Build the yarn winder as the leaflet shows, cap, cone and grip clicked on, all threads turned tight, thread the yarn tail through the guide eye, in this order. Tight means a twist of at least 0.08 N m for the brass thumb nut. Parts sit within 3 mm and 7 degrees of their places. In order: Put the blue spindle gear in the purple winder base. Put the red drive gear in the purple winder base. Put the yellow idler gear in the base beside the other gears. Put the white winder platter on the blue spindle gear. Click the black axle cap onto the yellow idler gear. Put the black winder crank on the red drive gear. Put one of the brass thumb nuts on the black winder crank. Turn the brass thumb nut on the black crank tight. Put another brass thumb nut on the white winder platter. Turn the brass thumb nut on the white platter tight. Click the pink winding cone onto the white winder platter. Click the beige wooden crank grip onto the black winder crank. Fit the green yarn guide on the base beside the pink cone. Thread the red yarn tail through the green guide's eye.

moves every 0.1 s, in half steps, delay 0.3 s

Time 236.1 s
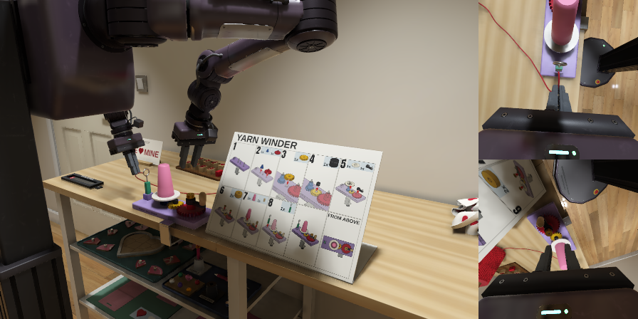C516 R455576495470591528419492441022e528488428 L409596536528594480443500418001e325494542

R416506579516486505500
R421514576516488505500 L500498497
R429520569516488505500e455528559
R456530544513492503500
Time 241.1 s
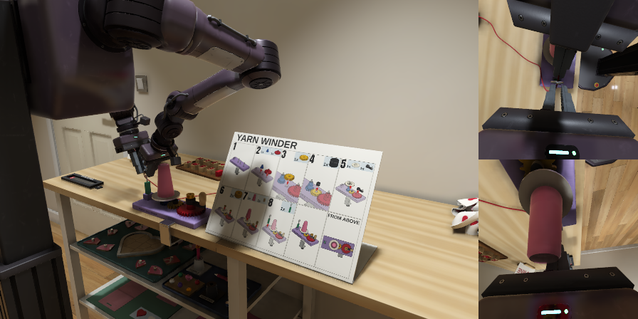C516 R423594526458582539431500427000e508506458 L416593531528594480442500418016e330495545

R499500492495504494500 L471442518502500501519
R503500482485512486500 L464420523
R502502474479516481500e469484537 L464418520500500500510
R500504467477518477500 L472436516
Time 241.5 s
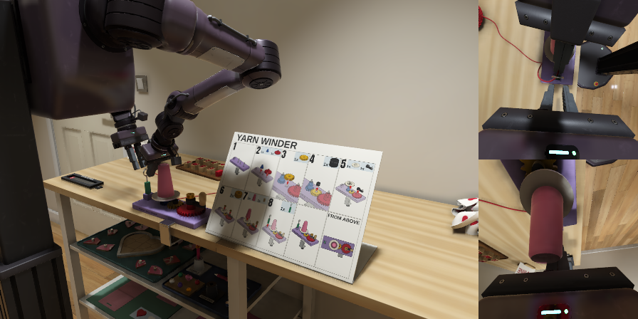C516 R423594526459582539431500428000e508506458 L413588533528594481442500418023e327493543

R495504464479514478500 L485460509
R483506459482506484500 L496484502
R474508455484502488500
R470508454486500489500
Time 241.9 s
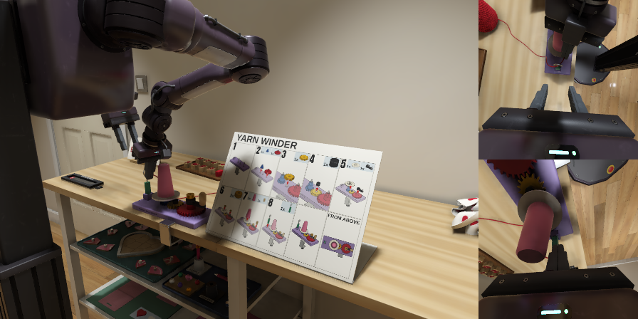C516 R423595520478593528422500437000e500504467 L406572538528594481443501418040e317486536

R470508457487500487500
R470512457487500487500
R476520466489500491500e454508520 L500498497
R485530483492500494500
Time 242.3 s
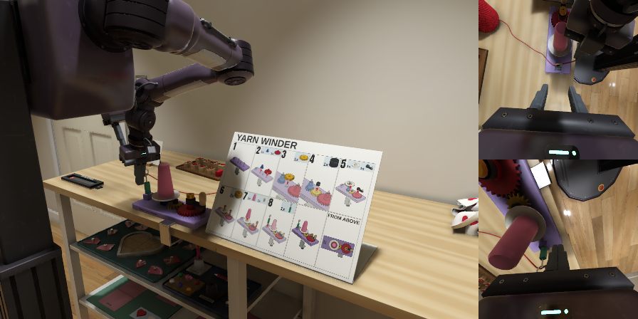C516 R417597511486597518422500438000e494505471 L406572538528594481443500418040e317486536

R496536499
R501534506
R504524505
R502510501
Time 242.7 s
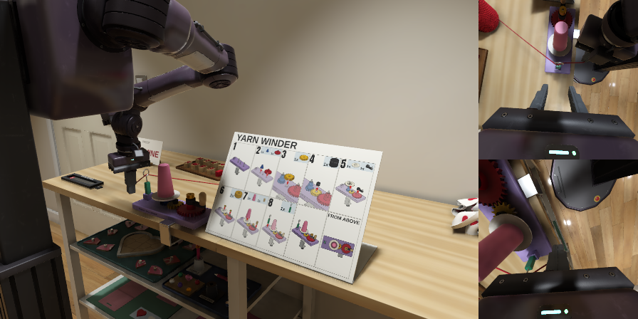C516 R413602506492599511422501438000e484507475 L406572538528594481443500418040e317486536

hold
hold
hold
hold
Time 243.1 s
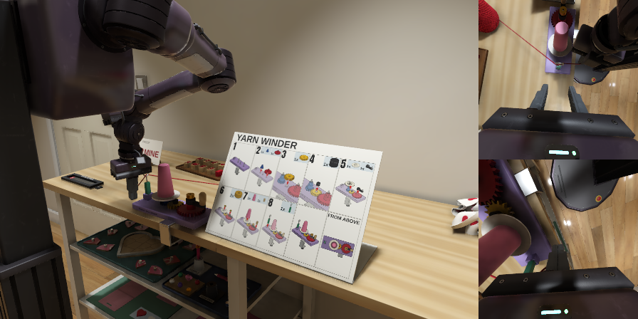C516 R413607508492599511422500438000e483510475 L406572538528594481443500418040e317486536

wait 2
R502496501
R502494504500500500522
L500498497
R501498498
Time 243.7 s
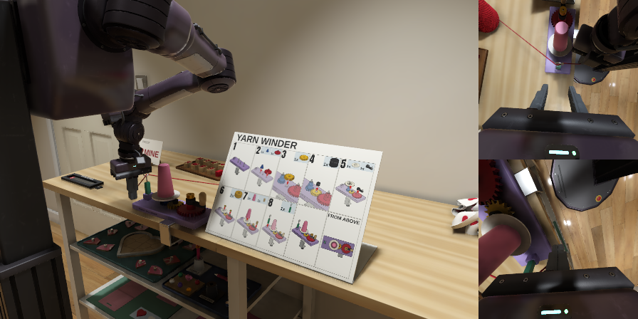C516 R413606508492599511422500438000e483510475 L406572538528594481443500418040e317486536

hold
hold
hold
R500494497
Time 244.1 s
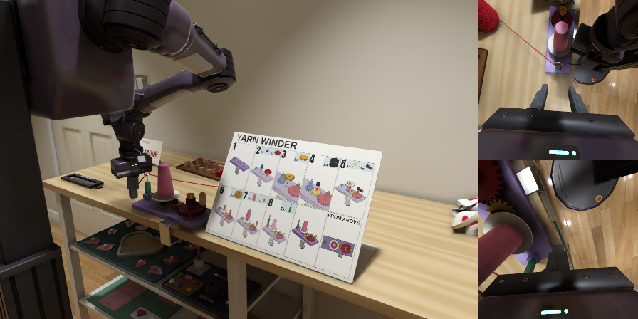C516 R413606509492599511422500438007e483509475 L406572538528594481443500418040e317486536

R495476491
R492452481500500500513
R507432468
R527422458500500500513e543460493
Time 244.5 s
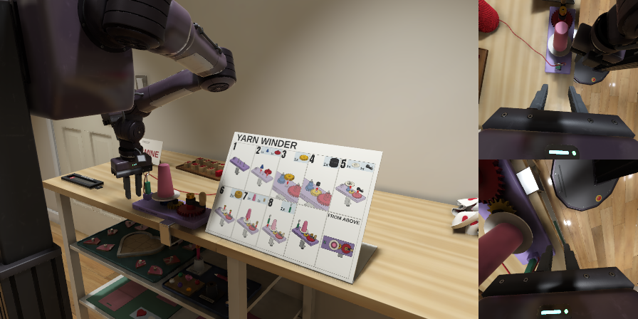C516 R413604508492599511422500438022e483509475 L406572538528594481443500418040e317486536

R545424454e553440490
R554432456e554430486
R544446463e541438486
R528460474e525446491
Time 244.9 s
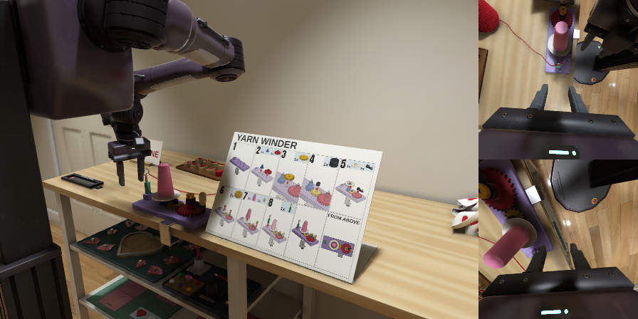C516 R416590502491599511422500438048e489503474 L406572538528594481443500418040e317486536

R514480485e511468496
R505494494500500500503e501488498
hold
hold
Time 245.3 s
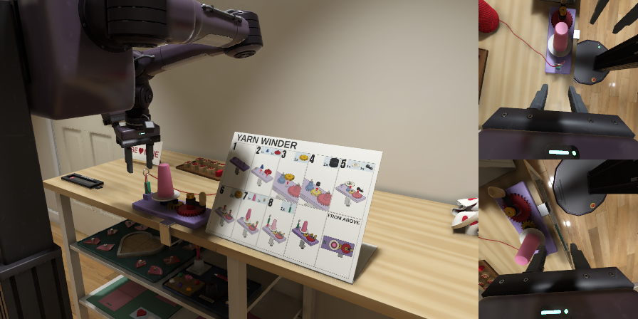C516 R425579495492599511422500438048e498489471 L406572538528594481443500418040e317486536

hold
hold
hold
hold
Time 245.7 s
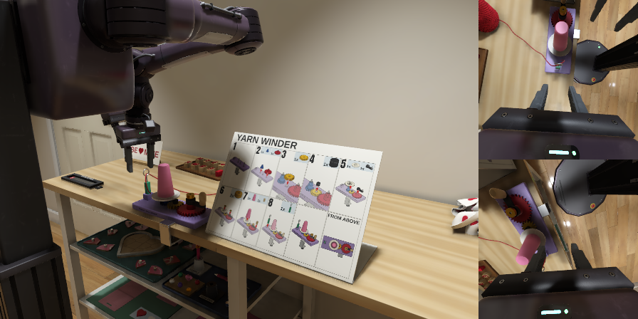C516 R425579495492599511422500438051e499488471 L406572538528594481443500418040e317486536

hold
hold
hold
hold
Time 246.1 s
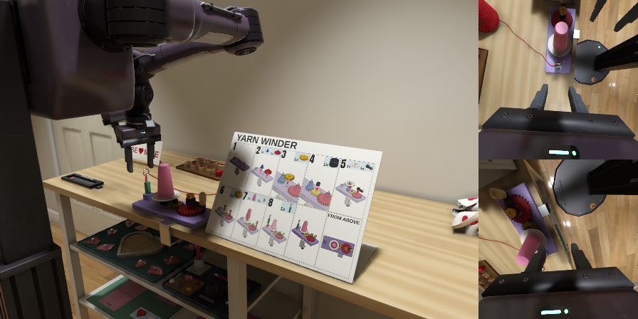C516 R425579495492599511422500438051e499488471 L406572538528594481443500418040e317486536

R500498497
hold
hold
hold
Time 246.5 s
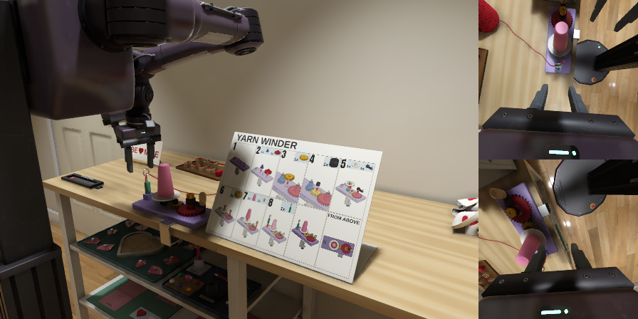C516 R425579495492599511422500438051e499488471 L406572538528594481443500418040e317486536

hold
hold
hold
hold
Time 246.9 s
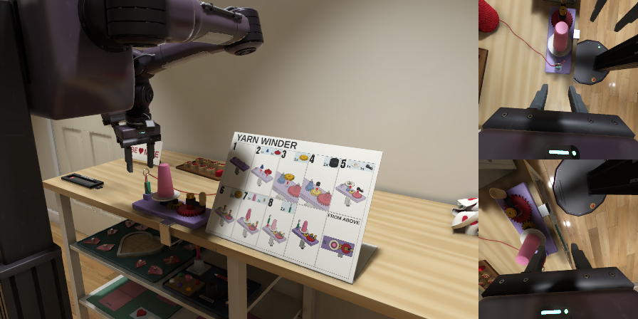C516 R425579495492599511422500438051e499488471 L406572538528594481443500418040e317486536

done
